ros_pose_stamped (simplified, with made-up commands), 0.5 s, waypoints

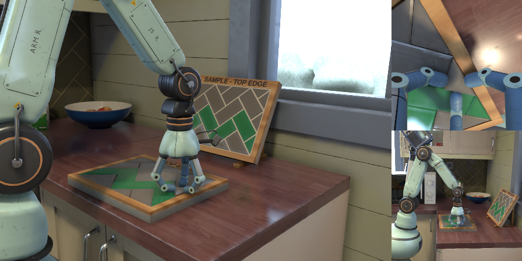R 308 -70 29, 0 -1 -100, -85 -53 1, 25, tips 0 -22 132, 18 10 133, -17 9 133. Base. Camera -265 -651 359, 71 66 -22, 68 -73 1
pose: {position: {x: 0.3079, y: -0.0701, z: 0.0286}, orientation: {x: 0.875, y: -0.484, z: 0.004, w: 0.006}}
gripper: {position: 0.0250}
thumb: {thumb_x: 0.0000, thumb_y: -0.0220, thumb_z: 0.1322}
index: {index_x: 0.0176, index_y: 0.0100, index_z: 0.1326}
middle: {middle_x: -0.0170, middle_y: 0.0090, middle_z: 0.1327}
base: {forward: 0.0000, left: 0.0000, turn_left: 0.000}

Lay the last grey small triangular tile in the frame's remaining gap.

pose: {position: {x: 0.3079, y: -0.0701, z: 0.0342}, orientation: {x: 0.875, y: -0.484, z: 0.004, w: 0.006}}
gripper: {position: 0.0302}
thumb: {thumb_x: 0.0000, thumb_y: -0.0260, thumb_z: 0.1322}
index: {index_x: 0.0206, index_y: 0.0121, index_z: 0.1327}
middle: {middle_x: -0.0200, middle_y: 0.0111, middle_z: 0.1329}
base: {forward: 0.0000, left: 0.0001, turn_left: 0.000}
